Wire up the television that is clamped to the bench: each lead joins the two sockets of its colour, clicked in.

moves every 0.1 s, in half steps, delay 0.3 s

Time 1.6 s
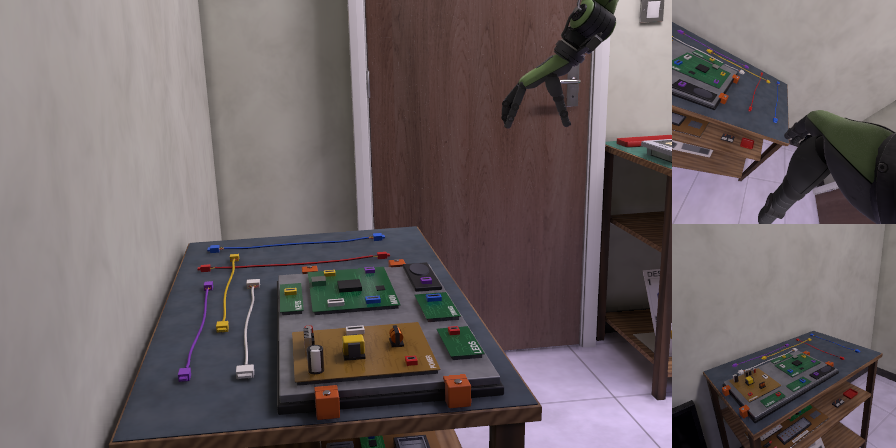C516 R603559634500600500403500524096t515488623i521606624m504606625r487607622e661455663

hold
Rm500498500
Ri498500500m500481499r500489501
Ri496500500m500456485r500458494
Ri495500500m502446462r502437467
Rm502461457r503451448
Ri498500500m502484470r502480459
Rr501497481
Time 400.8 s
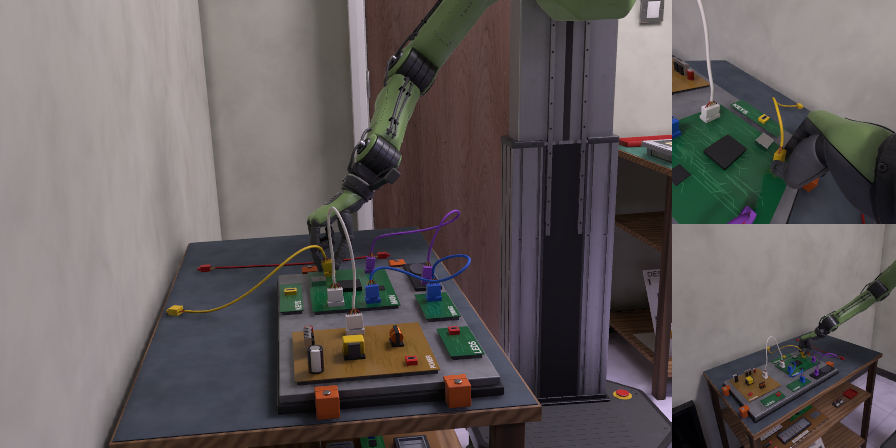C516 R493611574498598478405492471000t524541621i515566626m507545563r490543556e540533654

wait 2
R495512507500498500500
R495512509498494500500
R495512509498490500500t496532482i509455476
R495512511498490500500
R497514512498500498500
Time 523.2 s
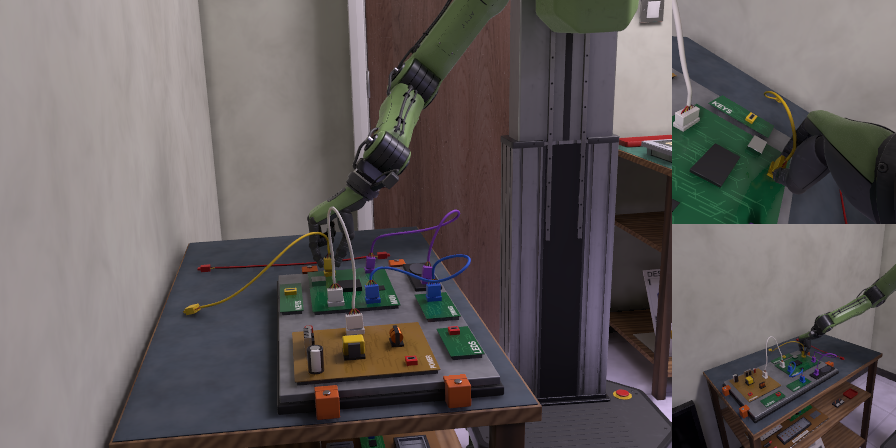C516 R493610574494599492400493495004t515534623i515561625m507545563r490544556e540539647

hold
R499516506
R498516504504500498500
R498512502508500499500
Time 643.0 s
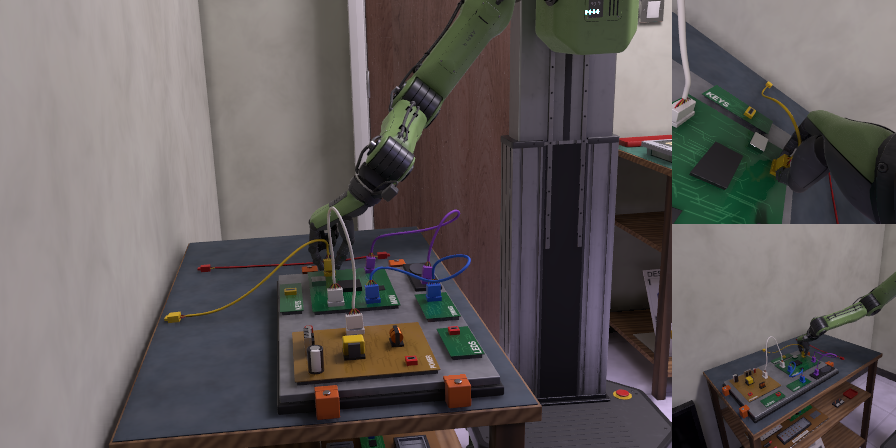C516 R493611573494600506400494504003t512536623i516562625m507545562r490543555e540548639

hold
R501524506502502496500
R501526506502504496500t509538479i508459477
R501526506500504496500
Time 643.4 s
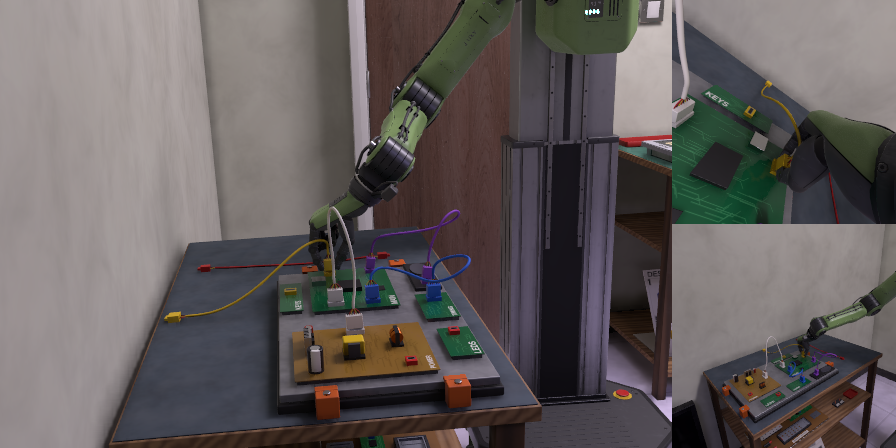C516 R493611573494600506400494504003t512536623i516563625m507545562r490543555e540548639

R503526508500504496500
R503528508502504496500
hold
R501528508502502496500
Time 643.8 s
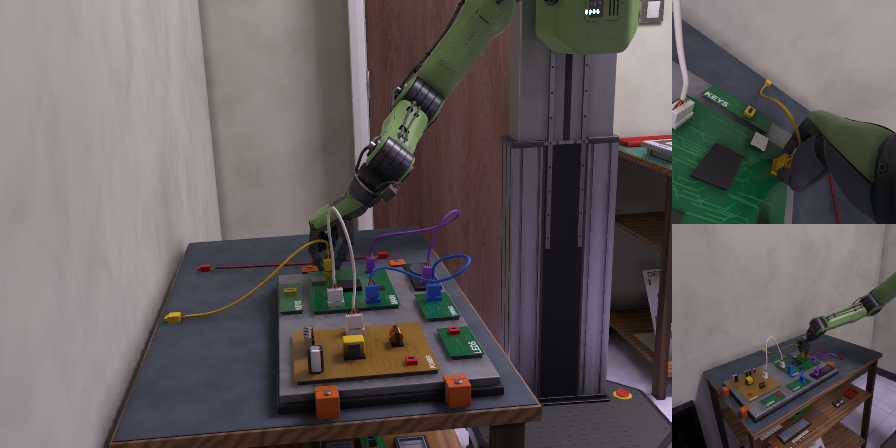C516 R493611573494600505400494506002t511537622i516563625m507546562r490543555e541549638

hold
hold
hold
hold
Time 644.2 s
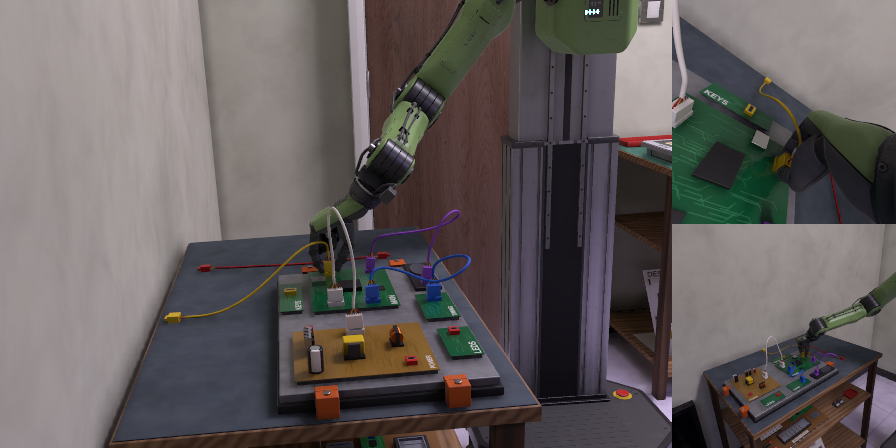C516 R494612573495600506400495507002t511538622i516564625m507546562r490543555e541549638

hold
R499518506504498498500t508532483i507461480m500499501r500500501
R497514506504496498500t506514494i503478491m499499505r500498505
R496512504504494498500t504492501i500500499m499500507r500500507
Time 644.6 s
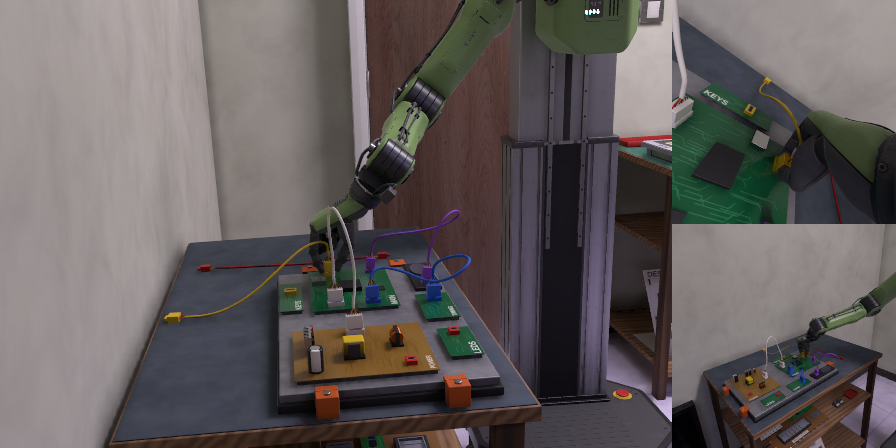C516 R494612573495600506400495507002t511538622i516564625m507546562r490543555e541549638

R496508502506492499500t503484502i499509500m500499510r500498508
R496504502506490501500t503484502i499511501m500499508r500498506
R496496498504490500500t502485502i499509501m500499506
R498496498502492502500t502488501i500503500m500501504
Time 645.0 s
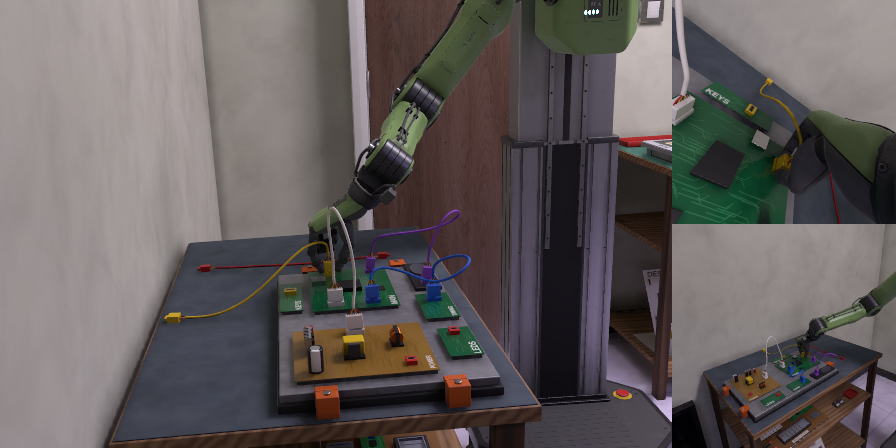C516 R493613573495600508400495503009t514531623i516566625m506544570r490542562e541549638

R498494498502494502500i500499500m500501503
R498488500504498502500t500501500
R498482502506500503500t499505500i500499500
R501472508506500503500m500500499
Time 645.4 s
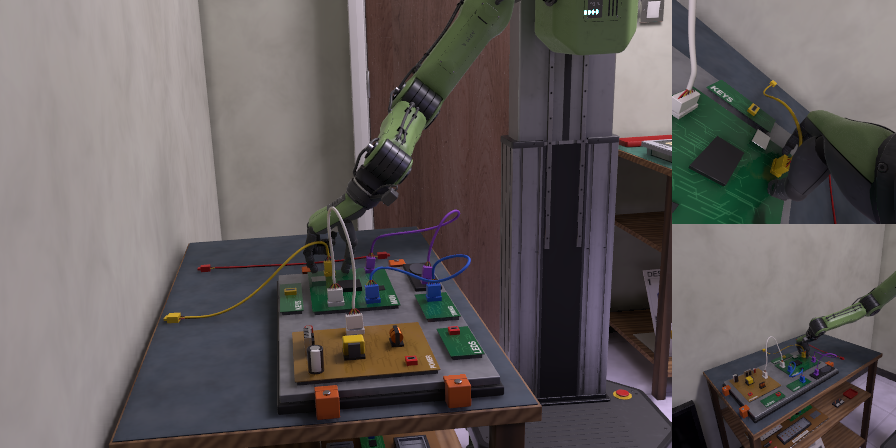C516 R492612573494599510400494497028t516515625i515574625m506543576r490540566e540548639

R500464514509502505500t499503500m500500498
R500460518509502505500
R498462518509502505500
R500474516507500505500
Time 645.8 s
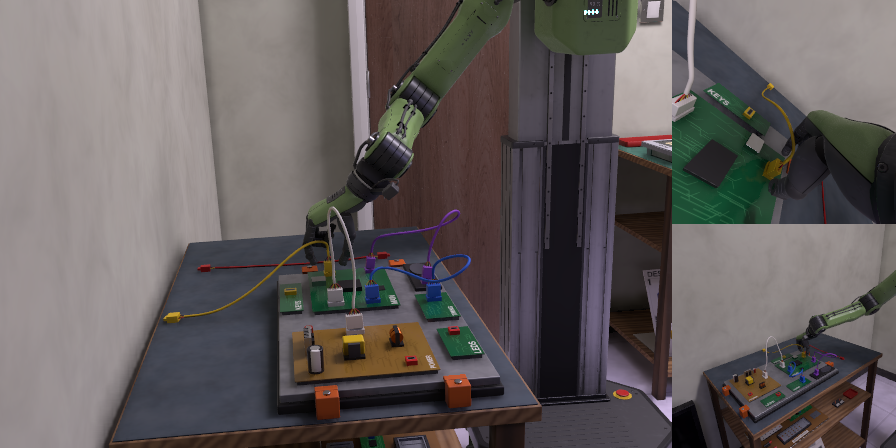C516 R492608574492599513400492497024t515520625i515573625m506544576r490540566e539548640

R499484512506500503500
hold
hold
hold
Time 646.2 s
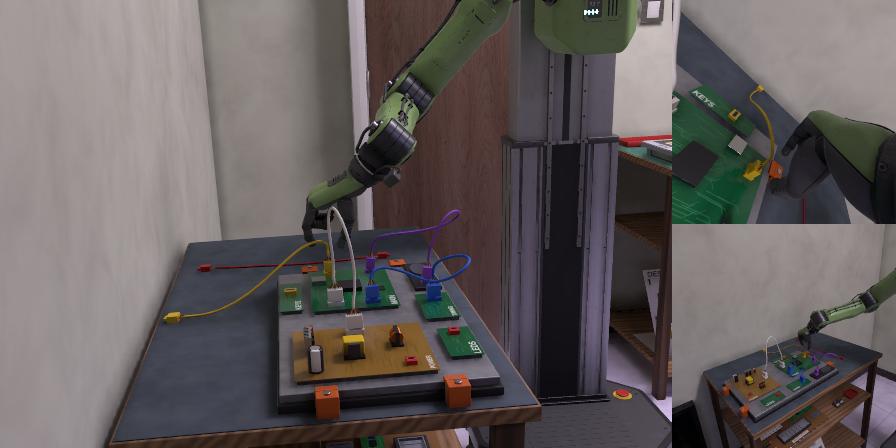C516 R492601578488597520401489497023t515520625i515573625m506544575r490540566e536545642

hold
hold
R502500500
hold
R502500500
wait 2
R485498510504492504500
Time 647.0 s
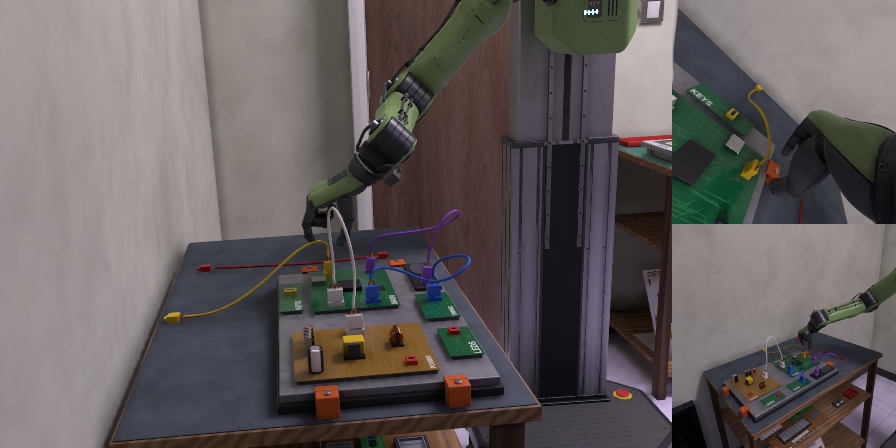C516 R492600578488597520401489497023t515520625i515573625m506544575r490540566e536545642

R462496518507480509500
R429492526512460518500
R404490531514442522500
R398488526513434524500
R406486515510432521500
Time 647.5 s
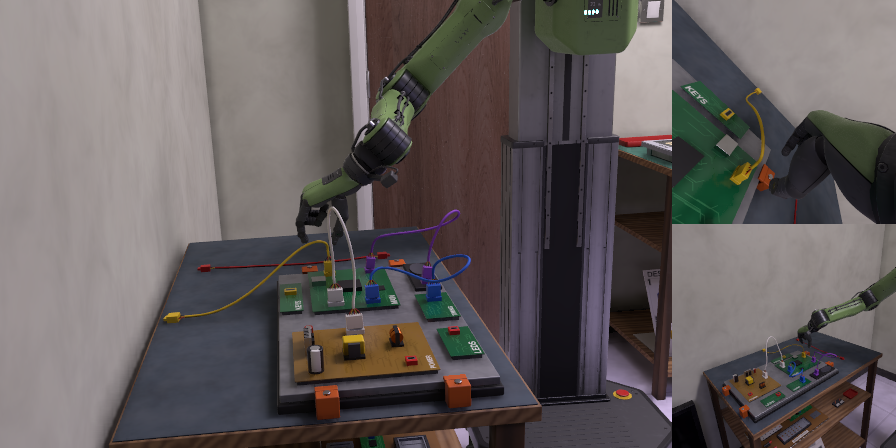C516 R484600581479595523403483482023t515520625i515573625m506544575r490540566e532542647

R421484507508432517500
R431480504507434513500
R443476505507436507500
R449474506510438503500
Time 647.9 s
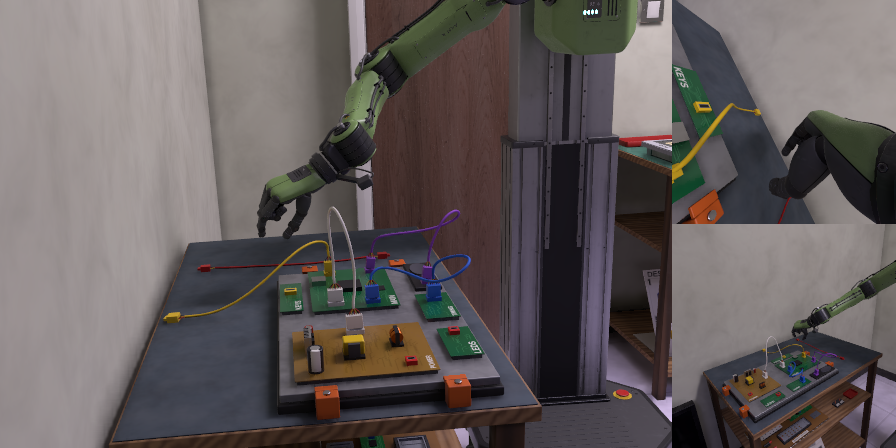C516 R463597585456588515426473438023t515520625i515573625m506544575r490540566e522529658

R459470507512440499500
R465466508514442498500
R473462511517444494500
R478458516519446490500
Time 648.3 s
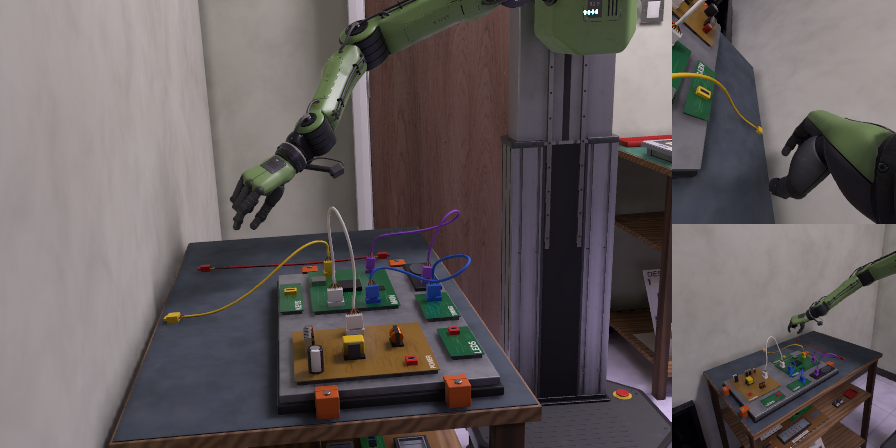C516 R453592586450586501457476413023t515520625i515573625m506544575r490540566e516517661

R488454521520450486500
R495452524522454484500
R500458520518466488500
R504470515513478489500
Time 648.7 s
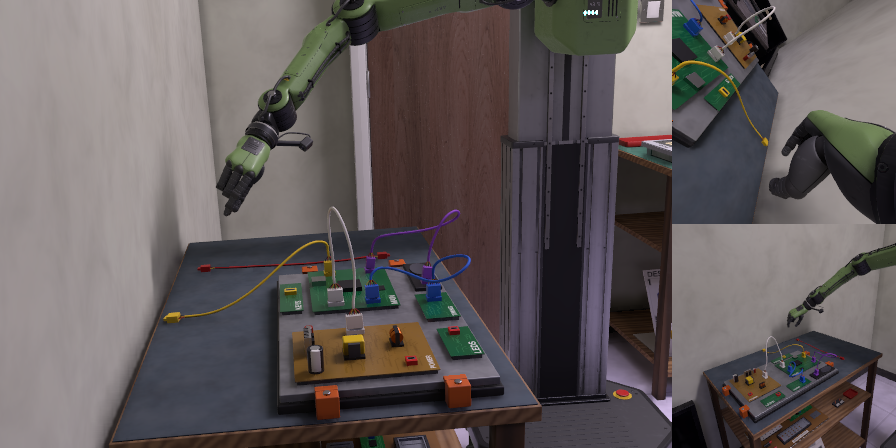C516 R447583589457590493497491400023t515520625i515573625m506544575r490540566e511500656

R503484506507488493500
R502494502
R500500500500500500500
hold
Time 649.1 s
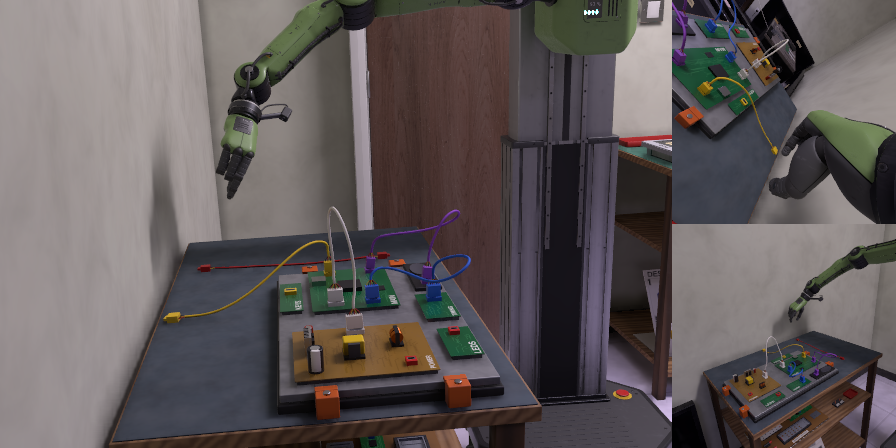C516 R448577592464593494516500401023t515520625i515573625m506544575r490540566e511494651

hold
B506500498
B517500495
B530500491
B541500487
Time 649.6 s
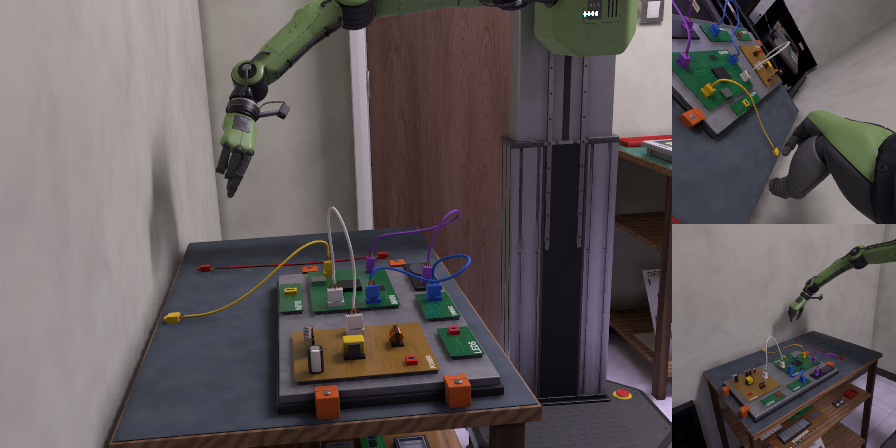C516 R448577592465593494516500401023t515520625i515573625m506544575r490540566e511494651

B550499484
B558499482
B564499481
B568499481
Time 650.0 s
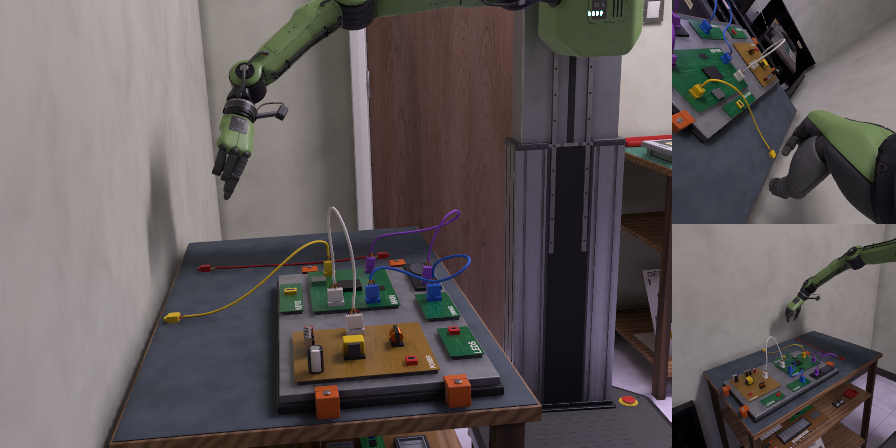C516 R446577584465593495513500401023t515520625i515573625m506544575r490540566e511494639

B569499480
R500500500 B567499481
R502500502 B563499482
B557499483
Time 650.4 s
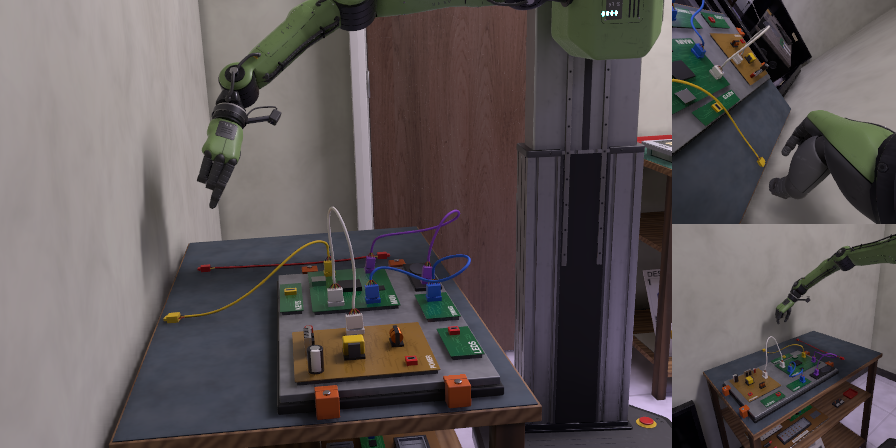C516 R442577568464593497508500400023t515520625i515573625m506544575r490540566e509494619

R502498502 B548499486
B538499489
B527499493
B515500497
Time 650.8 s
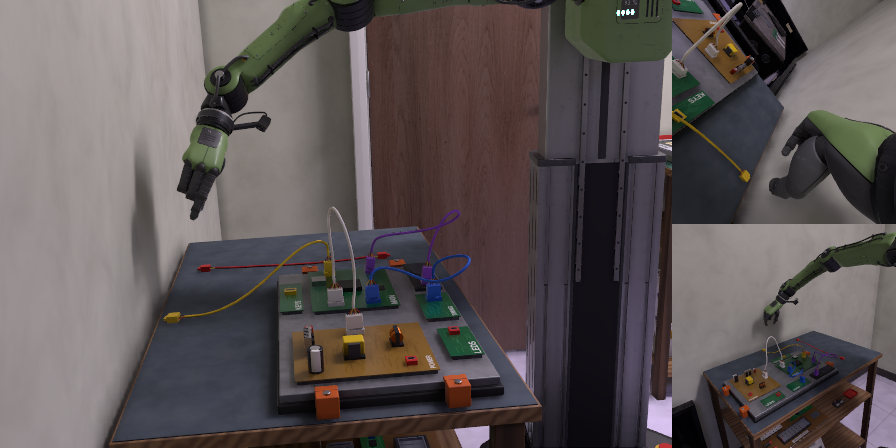C516 R437577552464593499503500400023t515520625i515573625m506544575r490540566e507494601

hold
hold
hold
hold
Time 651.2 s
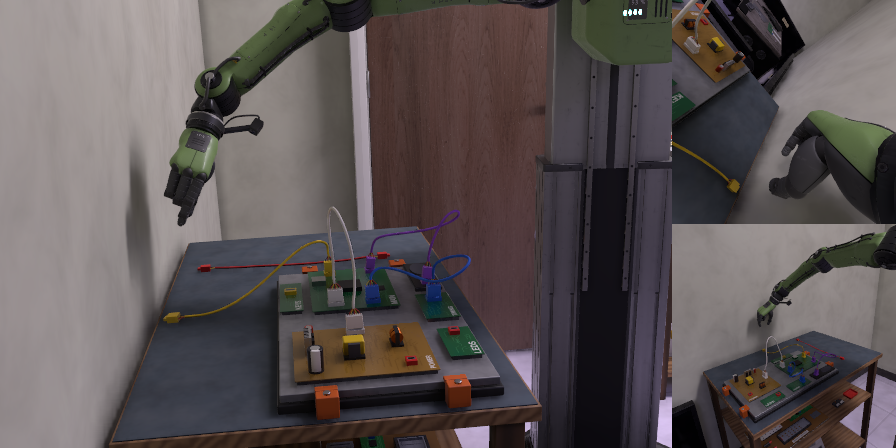C516 R435577546464593500500500400023t515520625i515573625m506544575r490540566e506494596

hold
R494498497503496506500
R490494499507492513500
R492494499505492511500
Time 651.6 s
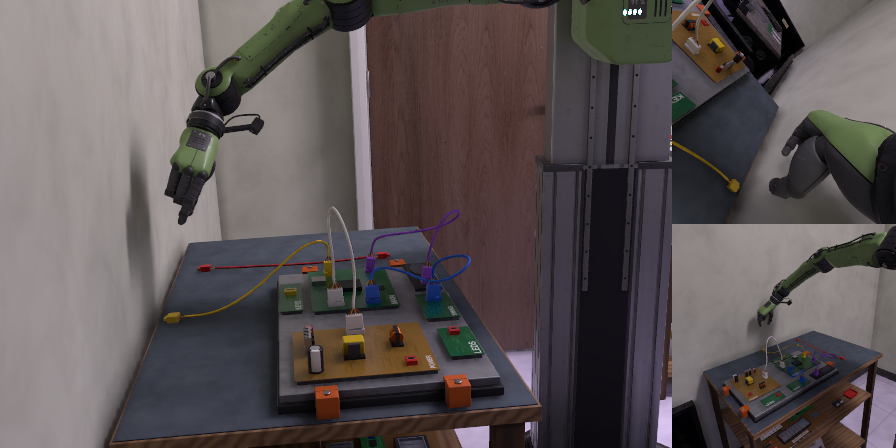C516 R435577547464593500501500400023t515520625i515573625m506544575r490540566e506494596

hold
R506500499497504494500
R512502501493508487500
R510502501495508489500
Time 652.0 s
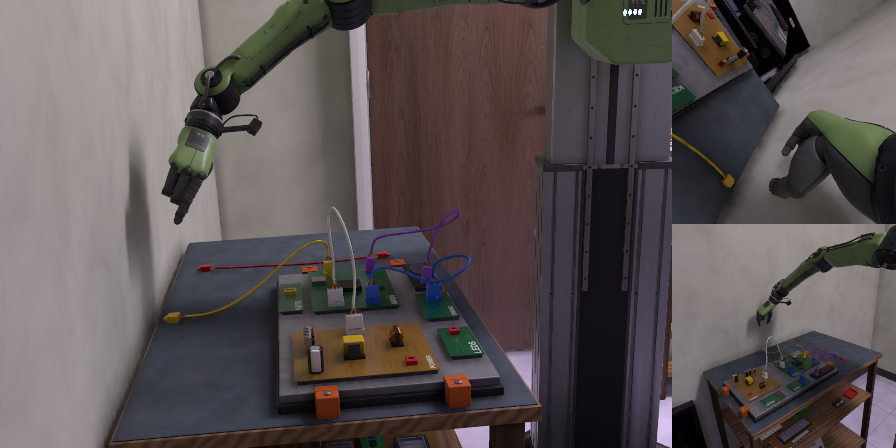C516 R433576547458591501505503400023t515520625i515573625m506544575r490540566e506493595

hold
hold
hold
R500502500
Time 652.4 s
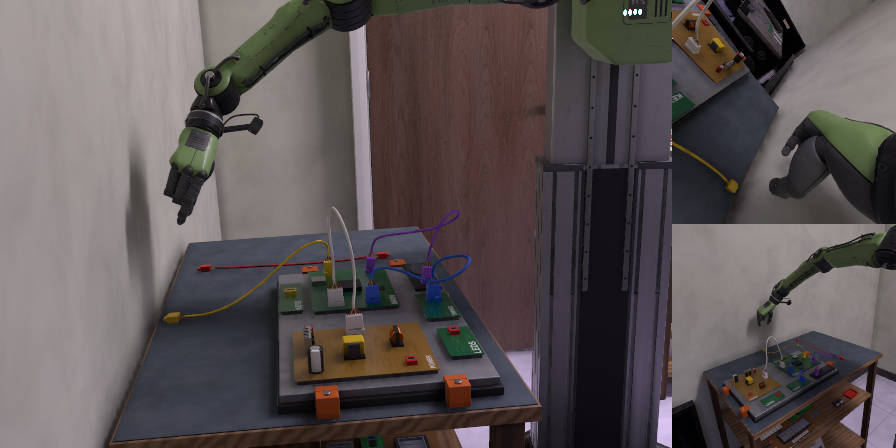C516 R435576547464593500501500400023t515520625i515573625m506544575r490540566e506494595

R500512500e500514500
R500528500e500528500
R500542500e500542500
R498552500e500548502
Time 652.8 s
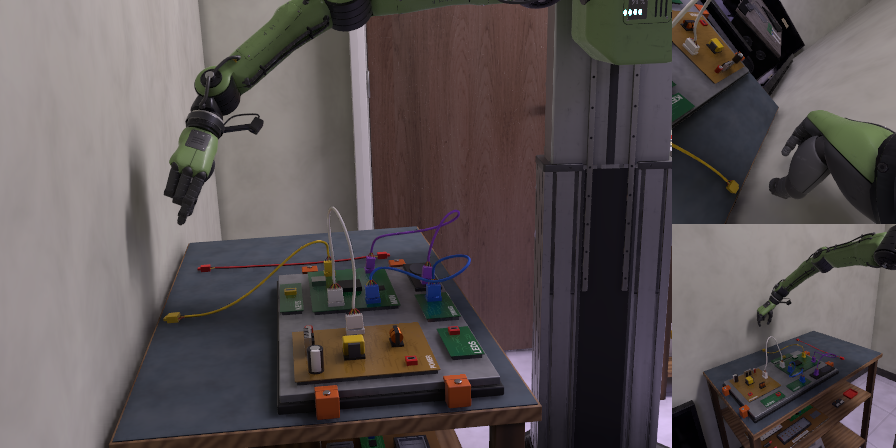C516 R435577547464593500500500400023t515520625i515573625m506544575r490540566e506495595

R500558500e502550504
R500554500e500550504
R498550498e500548502
R498546498e500546500
